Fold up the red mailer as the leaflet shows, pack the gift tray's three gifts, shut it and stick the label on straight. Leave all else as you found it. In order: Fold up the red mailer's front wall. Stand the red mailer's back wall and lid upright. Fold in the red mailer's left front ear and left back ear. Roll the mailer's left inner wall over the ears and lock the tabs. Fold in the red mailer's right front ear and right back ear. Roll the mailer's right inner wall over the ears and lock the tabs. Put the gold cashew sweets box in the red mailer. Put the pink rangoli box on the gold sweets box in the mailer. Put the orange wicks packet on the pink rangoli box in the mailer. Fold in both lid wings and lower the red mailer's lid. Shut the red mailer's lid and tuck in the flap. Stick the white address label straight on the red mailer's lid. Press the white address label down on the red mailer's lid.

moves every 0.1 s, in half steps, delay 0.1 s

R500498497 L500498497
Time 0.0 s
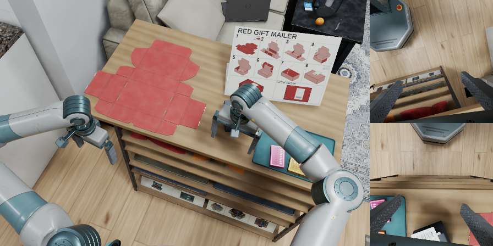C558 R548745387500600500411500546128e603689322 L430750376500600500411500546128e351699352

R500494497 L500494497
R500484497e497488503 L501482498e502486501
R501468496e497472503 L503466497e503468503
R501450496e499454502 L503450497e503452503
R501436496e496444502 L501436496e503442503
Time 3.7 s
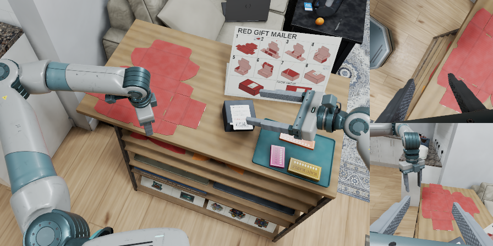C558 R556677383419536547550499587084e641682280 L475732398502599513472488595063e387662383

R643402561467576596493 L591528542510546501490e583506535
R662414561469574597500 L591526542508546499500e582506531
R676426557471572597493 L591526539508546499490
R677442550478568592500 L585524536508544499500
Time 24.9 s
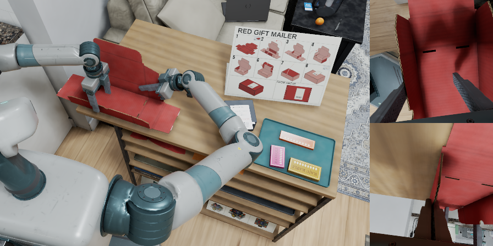C558 R460766464421554528466500406003e553723369 L421771447498600496533504594078e340693428

L511510530508500497480
L510518525504498498500
L508518518503498497491
hold
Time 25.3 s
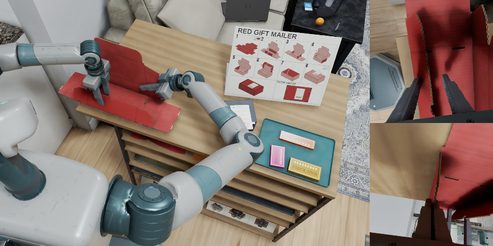C558 R460766464422554531464502407003e554723368 L422772452499600499533501594041e341693428

L500506503
L491488495503500500500
L479476487501500498512
L462484480497500497500
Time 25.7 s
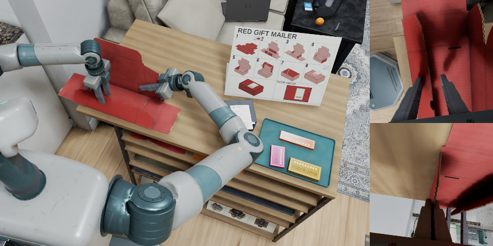C558 R460766464421554529466501406003e553723369 L421771452500600499533501594053e340693428

L447502473492498491540
L433518471492498482540e407514464
L431526472494500476540
L448518481499500480533
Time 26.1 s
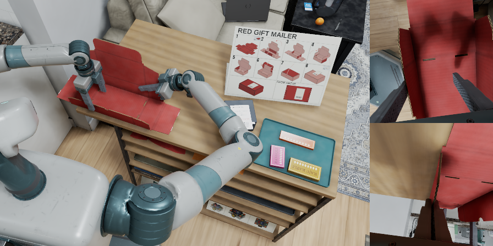C558 R460766463421554528467500406003e553723369 L414772448506600496532502595093e332694425

L471510488
hold
hold
hold
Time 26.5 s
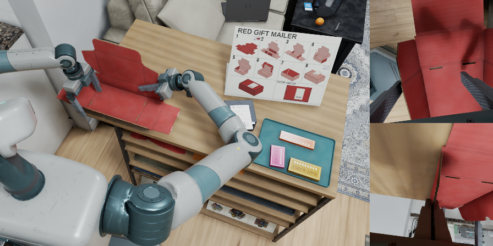C558 R459766463421554527467500406003e553723369 L409774447513599496533500595126e321695420

R501500498501500498500
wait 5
L501500498
hold
hold
L474500512499492483500
L448502526498484466500
